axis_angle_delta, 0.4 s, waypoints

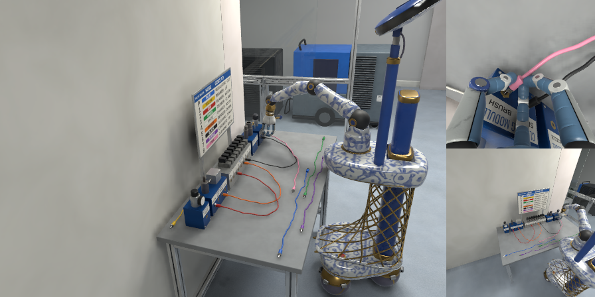R 641 -249 873, 10 0 -100, -25 97 -2, 8, tips 0 -15 146, 7 9 144, -4 8 142. Base. Camera 29 1947 1928, 36 -82 -45, -93 -37 -7

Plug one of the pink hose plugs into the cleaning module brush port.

position: 0.2 0.1 0.3; rotation: 0.01 -1.00 -0.01 6.5; gripper: 2.7; thumb: 0.0 3.1 -2.1; index: -3.0 -2.1 -2.9; middle: 2.4 -2.0 -2.4
base: 0.0 0.0 0.0
